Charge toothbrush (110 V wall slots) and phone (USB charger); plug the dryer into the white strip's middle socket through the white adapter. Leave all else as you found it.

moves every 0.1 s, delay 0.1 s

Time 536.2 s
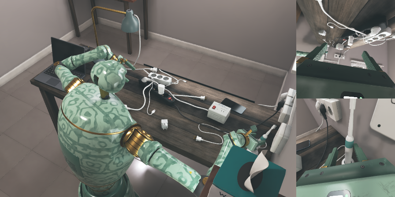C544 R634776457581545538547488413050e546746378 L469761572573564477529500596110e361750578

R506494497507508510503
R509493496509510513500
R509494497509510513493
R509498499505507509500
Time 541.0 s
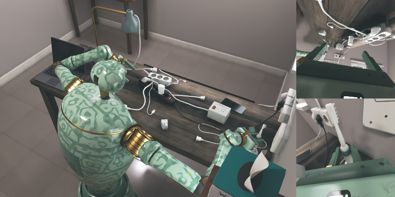C544 R634774457587539531534499406050e547748379 L469761572573564477529500596110e361750578

hold
hold
hold
R490498496
R479497492500500501500
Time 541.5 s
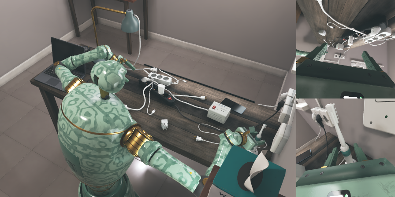C544 R633774456587539531534499406050e546747378 L469761572573564477529500596110e361750578

R468497490500501503500
R462500492499504507500
R460509500496509518500
R459518508493513529500
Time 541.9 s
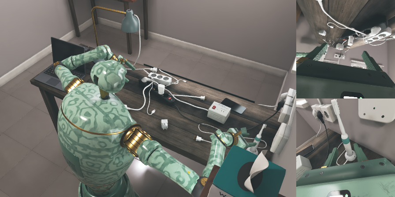C544 R618774454583550524527502404050e544740374 L469761572573564477529500596110e361750578

R458523514492514535500
R457522517493514536503
R455521519495515538500
R454520520497515538505
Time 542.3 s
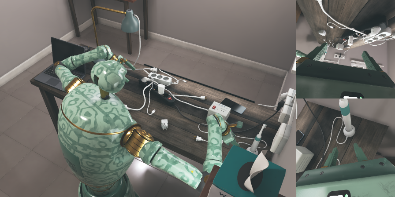C544 R600784460550586505505503400053e552753391 L469761572573564477529500596110e361750578

R454518521499514537500
R454517521501515538500
R455516522504515537500
R455514522506515536500
